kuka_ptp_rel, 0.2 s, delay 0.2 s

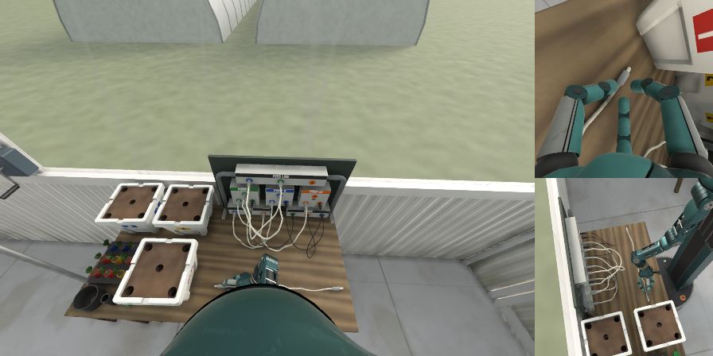R joints 7 4 55 29 -94 -48, 324 139 801, 19 78 -60, 91 9 40, 24, tips 0 -20 152, 18 10 153, -17 10 152. Torso joints 835. Base. Camera 109 -8 1728, 67 -7 -74, -10 -100 0

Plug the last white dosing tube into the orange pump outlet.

PTP_REL {A1 -3.09, A2 -2.52, A3 1.99, A4 4.83, A5 5.34, A6 6.68}
GRIP(23.3)
